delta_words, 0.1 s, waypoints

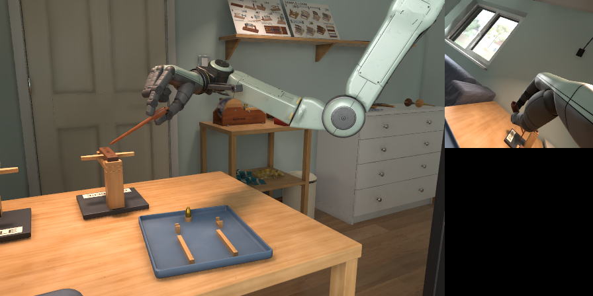R -146 86 786, -41 72 -57, -46 -70 -55, 2, tips 19 41 148, 21 70 150, 8 54 76, -14 51 67. Base. Camera 1124, 0 20 98, 100 0 0

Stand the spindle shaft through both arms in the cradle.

R left 43 up 32 away 24 tipnear 10 cw 12 tipright 17 close 1t502514495i503484494m500500500r500500500 B500500500
